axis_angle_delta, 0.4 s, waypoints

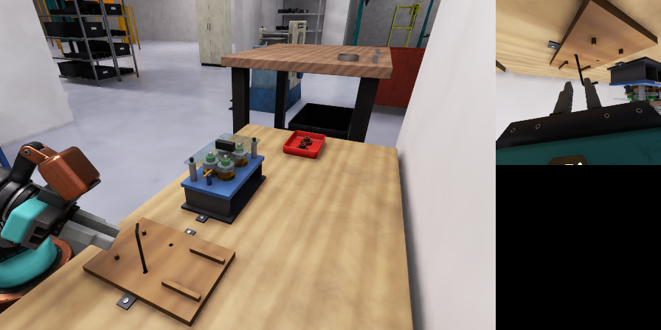R 628 -87 95, 77 31 -56, -49 85 -21, 22. Camera 952 -309 412, -29 82 -49, 94 33 0

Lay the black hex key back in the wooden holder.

position: 2.8 1.5 -2.3; rotation: 0.09 -0.40 0.91 12.8
